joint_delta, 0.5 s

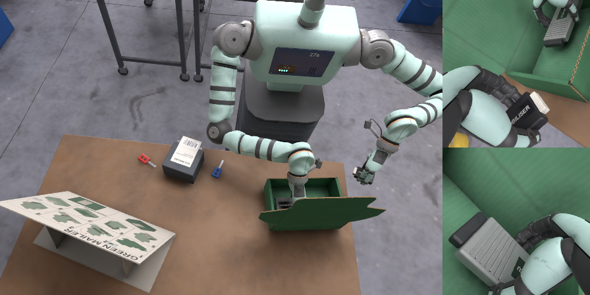R joints 50 14 -49 96 46 -109 94, 496 22 51, 0 -1 -100, 100 9 0, 53, tips 12 5 105, 18 70 106, 3 71 105. L joints 24 71 -21 137 77 -82 59, 400 237 137, 0 0 -100, -91 42 0, 37, tips 13 -15 104, 17 -64 105, 4 -65 105. Torso joints 251. Base. Camera 867 -256 1023, -52 1 -86, -5 100 4

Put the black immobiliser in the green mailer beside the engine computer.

R488507463462453581489485t502528496i500485498m500489497 L500499500499499500499485t501483497i500511498m500507498 B500500500
